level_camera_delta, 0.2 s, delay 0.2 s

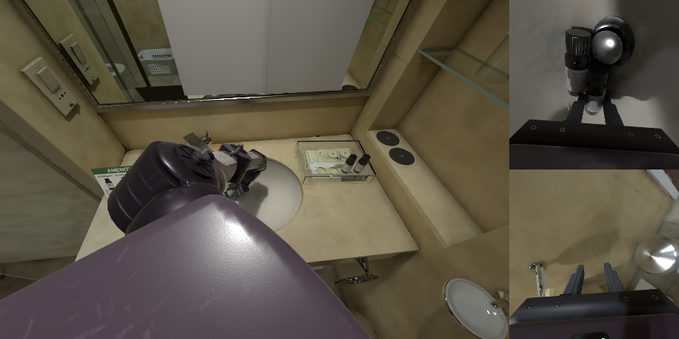R 345 608 -157, 80 58 18, -49 79 -36, 36. L -126 860 516, -53 85 1, 46 30 -83, 31. Base. Head 57 52. Camera 1495, 0 79 61, 100 0 0

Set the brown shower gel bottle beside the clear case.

R500500500 L502491500500500499492 B500500500
